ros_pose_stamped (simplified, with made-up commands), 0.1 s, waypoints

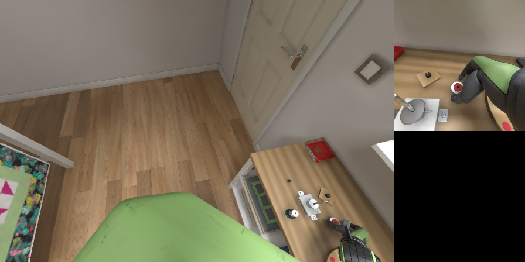R 407 -453 39, 39 19 -90, 44 -90 0, 30, tips 15 16 125, 15 78 126, 7 43 74, -10 40 66. Base. Camera 109 34 789, 44 26 -86, 51 -86 0
pose: {position: {x: 0.4069, y: -0.4528, z: 0.0391}, orientation: {x: -0.949, y: -0.221, z: -0.220, w: 0.051}}
gripper: {position: 0.0298}
thumb: {thumb_x: 0.0149, thumb_y: 0.0157, thumb_z: 0.1246}
index: {index_x: 0.0146, index_y: 0.0776, index_z: 0.1256}
middle: {middle_x: 0.0065, middle_y: 0.0434, middle_z: 0.0740}
ring: {ring_x: -0.0098, ring_y: 0.0400, ring_z: 0.0660}
base: {forward: 0.0000, left: 0.0000, turn_left: 0.000}

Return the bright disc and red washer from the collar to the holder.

pose: {position: {x: 0.4061, y: -0.4535, z: 0.0329}, orientation: {x: -0.950, y: -0.217, z: -0.218, w: 0.051}}
gripper: {position: 0.0303}
thumb: {thumb_x: 0.0149, thumb_y: 0.0158, thumb_z: 0.1247}
index: {index_x: 0.0146, index_y: 0.0785, index_z: 0.1256}
middle: {middle_x: 0.0066, middle_y: 0.0437, middle_z: 0.0734}
ring: {ring_x: -0.0098, ring_y: 0.0400, ring_z: 0.0655}
base: {forward: -0.0003, left: 0.0000, turn_left: 0.000}
